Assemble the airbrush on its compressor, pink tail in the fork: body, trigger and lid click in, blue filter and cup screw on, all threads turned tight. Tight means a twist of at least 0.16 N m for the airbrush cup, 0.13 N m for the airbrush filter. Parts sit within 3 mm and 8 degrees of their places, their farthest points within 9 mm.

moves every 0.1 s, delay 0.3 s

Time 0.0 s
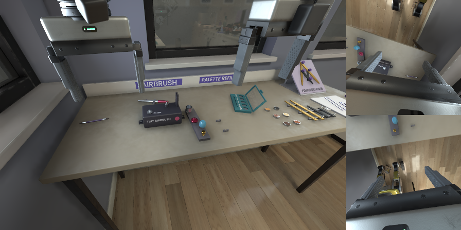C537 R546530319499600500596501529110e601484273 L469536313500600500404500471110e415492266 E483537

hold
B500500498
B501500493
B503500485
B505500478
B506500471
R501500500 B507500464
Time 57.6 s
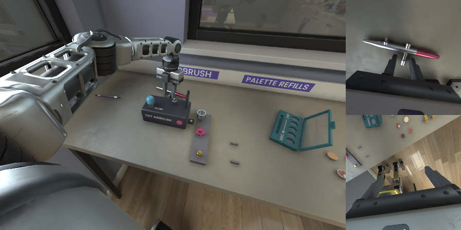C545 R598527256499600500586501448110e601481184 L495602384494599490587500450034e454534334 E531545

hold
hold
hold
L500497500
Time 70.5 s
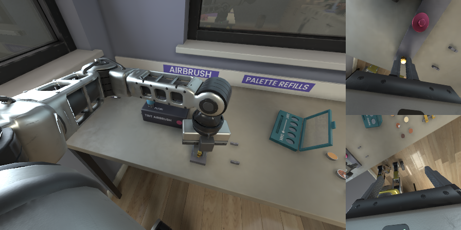C545 R598527256499600500586501448110e601481184 L520598304500600500600500497015e453549332 E531545

L500483502
L498477507
L494474514
L490472523
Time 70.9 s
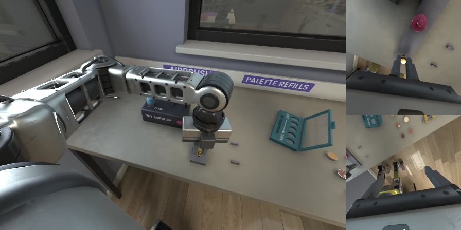C545 R598527256499600500586501448110e601481184 L520593305500600500600500497015e454547333 E531545

L487471532
L486470537e477472501
Re500500500 L485469540e478471499
L484468541e482479498
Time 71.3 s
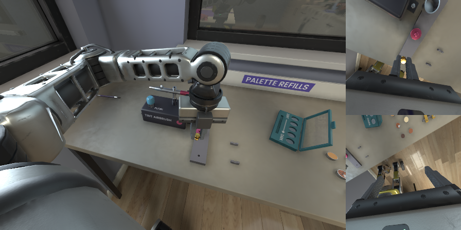C545 R598527256499600500586501448110e601481184 L516580314500600500600500497015e448540334 E531545

Re500497500 L483470541e483478497
L483471540e485477496
L484470540501500501500e490476496
L486475536e495482497
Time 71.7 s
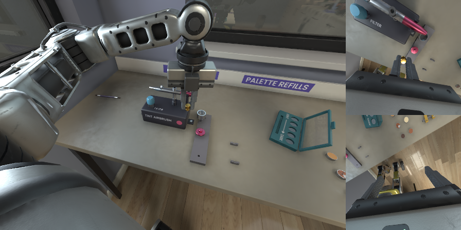C545 R598527256499600500585501448110e601481184 L509567332500600500600500497015e439529333 E531544

L488481530e496485497
L492490521e498490498
L495496512e497493498
L498501506
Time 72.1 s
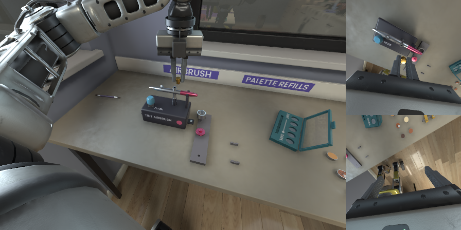C545 R598527256499600500586501448110e601481184 L503556348500600500600500497015e435521331 E531545

L500502502
hold
hold
L500501499
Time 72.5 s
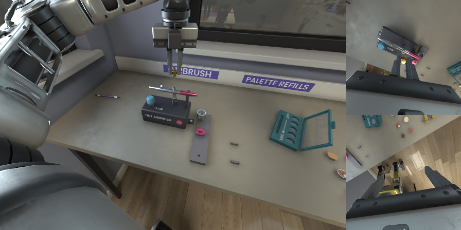C545 R598527256500600500586501448110e601481184 L501555351500600500600500497015e435519331 E531545

hold
hold
hold
hold
L500504500
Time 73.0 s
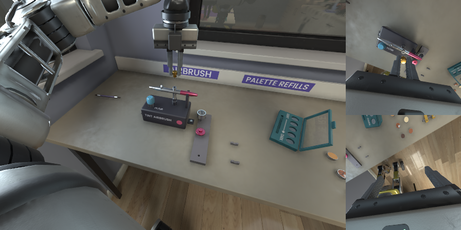C545 R598527256500600500586501448110e601481184 L501555351500600500600500497015e435519331 E531545

L500508500
L500513500499500500500
L499516501
L499516501
L500513500500500499500
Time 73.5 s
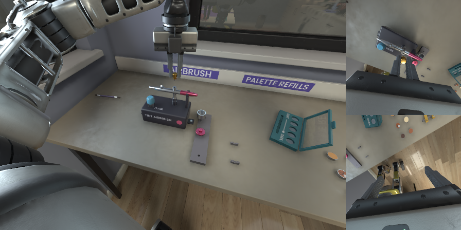C545 R598527256500600500586501448110e601481184 L501559351500600500600500497015e434521331 E531545

L500509500
L500507500
L500506500
L500506500500500501490
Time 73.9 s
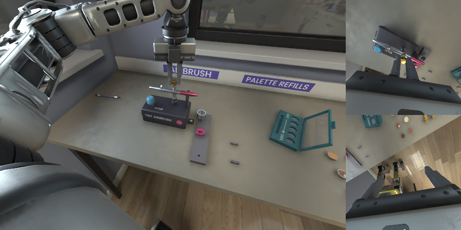C545 R598527256499600500586501448110e601481184 L501564351501600499600499497015e433523331 E531545

L500506500
L500508500
L500511500
L500514500
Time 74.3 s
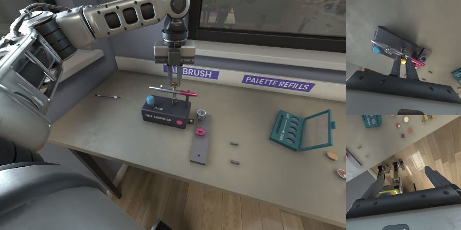C545 R598527256500600500586501448110e601481184 L501566351500600500600500497015e433524331 E531545

L500515500499500500500
hold
L500516500
hold
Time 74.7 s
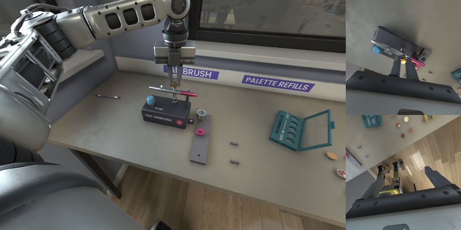C544 R598527256500600501586501448110e601481184 L501566352501600500600499497015e433524332 E531545

hold
L500510500
L500506500
L500503500
L500501500
L500500500
L500499500500500500511
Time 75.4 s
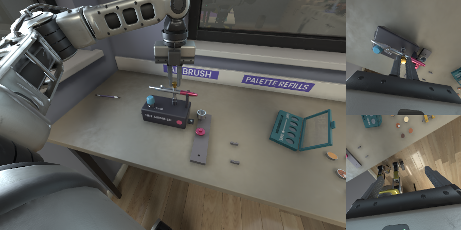C545 R598527256499600500585501448110e601481184 L501565351500600500600500497015e433524331 E531545

hold
hold
hold
hold
L500498500
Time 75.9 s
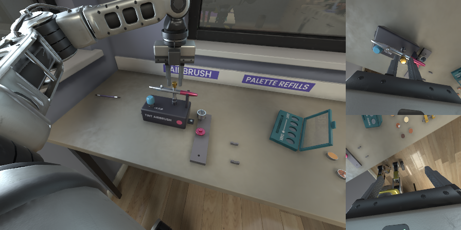C545 R598526256500600500586501448110e601481184 L501565351500600500600500497026e433524331 E531545

L500494500
L501488499500499500500
L502484499500497500500
L508482497500490500500e509489501
L517483494499482500522e516487502
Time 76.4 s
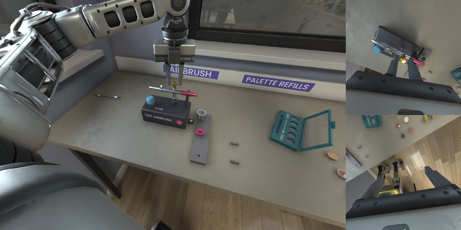C545 R598527256500600500586501448110e601481184 L501563351500600500600500497026e434523331 E531545

L528489490499473500500e524488503
L537497487500465500500
L540505486500460500500
L537512487499458500500
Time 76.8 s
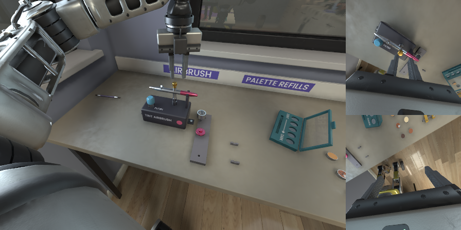C545 R598527256500600500586501448110e601481184 L507556349500600499598500517043e441518332 E531545

L528522490499457500500
L518530493500456500500
L508536497500456499500e503511502
L502540499500458499500e498513502
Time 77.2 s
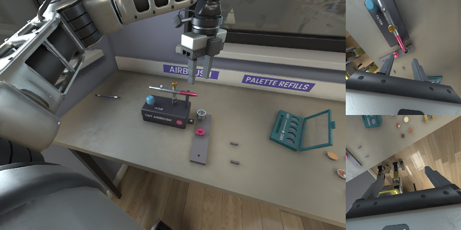C545 R598527256500600500586501448110e601481184 L523559343500600499571501570048e454518333 E531545

L500539501500462500500e498515502
L500535500500469500500e498513501
L500527500500478500500
L500518500500487500500
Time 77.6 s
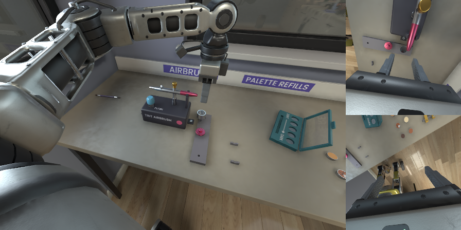C545 R598527256500600500586501448110e601481184 L526576342501600500515500599048e454525334 E531545

L500509500500494499500
L500505500
hold
L500501500
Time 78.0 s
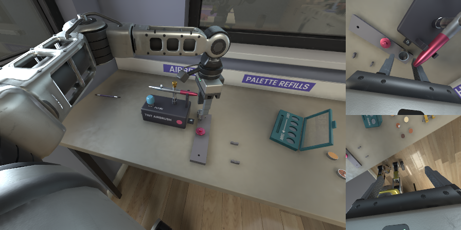C545 R598526256499600500586501448110e601481184 L526586342501600500486500599048e454527334 E531545

hold
hold
hold
hold
hold
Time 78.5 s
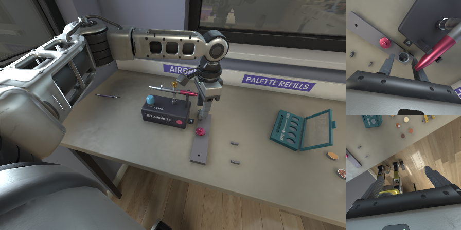C545 R598526256500600500586501448110e601481184 L526586342502600500485500599048e454528334 E531545

L500503500500500501500
L499506500
L499509500500500501500
L500510500500500501500
L500507500
L500503500
hold
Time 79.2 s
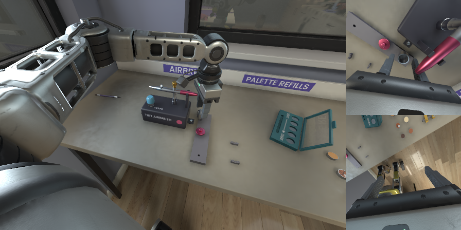C545 R598526256500600500586501448110e601481184 L526589342500600500485500599048e455529334 E531545

L500500500500500500480
hold
hold
hold
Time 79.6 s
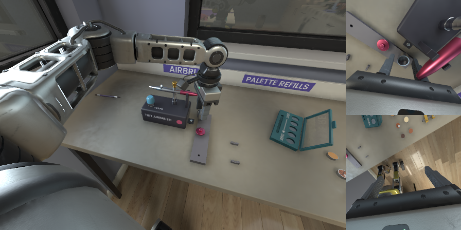C545 R598526256500600500586501448110e601481184 L526591342500600500485500599045e455530334 E531545

L500500500500500500495
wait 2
L501497499
L502493499
L504484499
L507475498
L510466497500499500500
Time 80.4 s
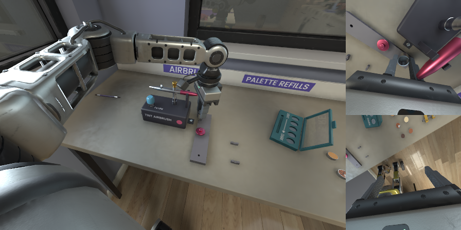C545 R598526256500600500586501448110e601481184 L526590342500600500485500599031e455529334 E531545

L511461496500497500500e512481498
L506460496500489500500e506477497
L498463497500480500500
L487469498500469500500
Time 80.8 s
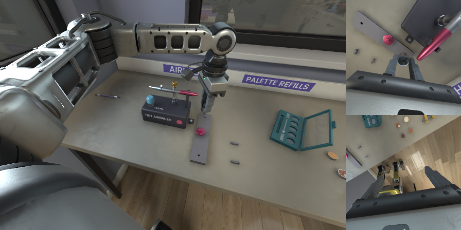C545 R598526256500600500586501448110e601481184 L530578341500600500484500599031e459523334 E531545

L479474498500459500500
L475477498499453500500
L473478498499451500500e475487496
L473479499500450500500e474487495
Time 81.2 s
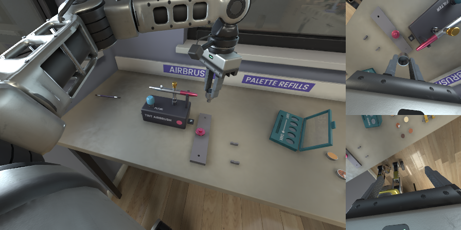C545 R598527256499600500586501448110e601481184 L527563340500600500449500586031e454516333 E531545

L473479499500450500500e475488494
L473482502500450500500e477491494
L474486506499450500500e478493494
L476491511499450500500
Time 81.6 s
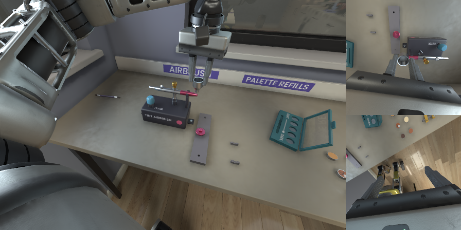C545 R598527256499600500586501448110e601481184 L515553339500600500404500529031e443511331 E531545

L477494514500450500500
L478497517500450500500
L478498518500450500500
L479500518500451500500e486498494
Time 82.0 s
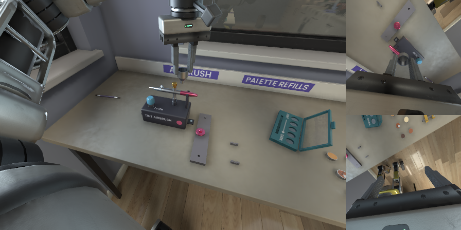C545 R598527256499600500586501448110e601481184 L504548342500600499411500455031e434509328 E531545

L480500517500454500500
L483500514500462500500
L487502511500472501500
L493503507500483501500
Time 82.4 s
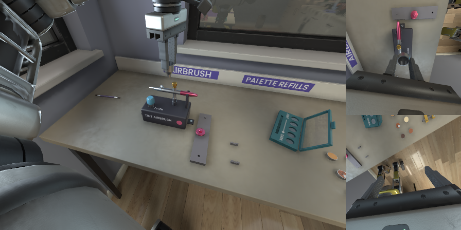C545 R598527256499600500585501448110e601481184 L495547350501600500465500406031e428509326 E531545

L498503503501492500500
hold
L500501500500500500500
hold
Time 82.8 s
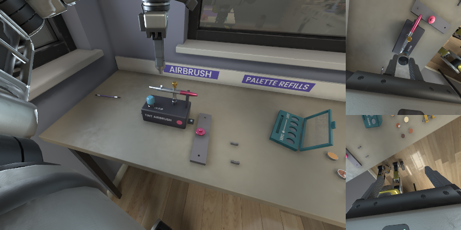C545 R598526256499600500586501448110e601481184 L490548354500600500501500400031e426510325 E531545

L500500500
hold
hold
hold
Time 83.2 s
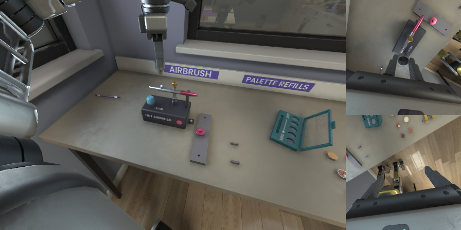C545 R598526256500600500586501448110e601481184 L490548354500600500502500400031e426510325 E531545

L500503500500498500504
L500508500500496500500
L500515500500493500500
L500519500500491500500
L499519500500493500500
L500516500500495499500
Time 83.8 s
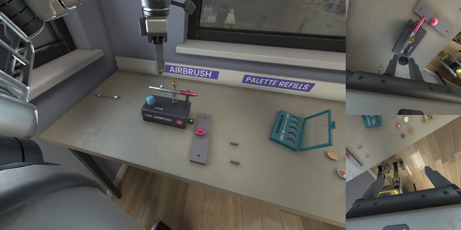C545 R598527256500600500586501448110e601481184 L490552354500600500508500400031e425511326 E531545

L500513499
L500509500
L500505500
L500503500
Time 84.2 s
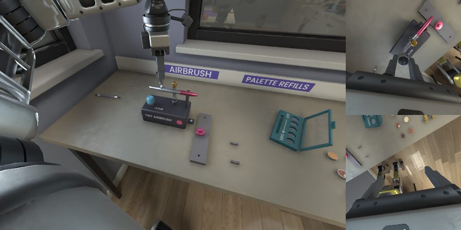C545 R598526256499600500586501448110e601481184 L490559354501600500516500401031e424514326 E531545

hold
hold
hold
L500502499500523501500e501498500
L500502499500547501500
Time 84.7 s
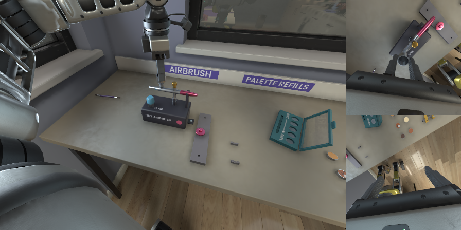C545 R598527256499600500586501448110e601481184 L490560354501600500516500401031e424515326 E531545

L499502499500555501500
L499502499500556501500
L499502499500556501500e500501500
L499502499500556500500
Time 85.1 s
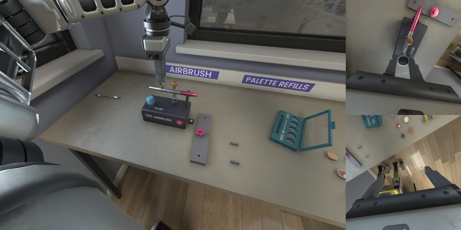C545 R598527256500600500586501448110e601481184 L490560354501600500463500407031e424515326 E531545

L499502499500556500500
L499502499500557500500
L499502499500557500500e499501500
L499502499500556501500
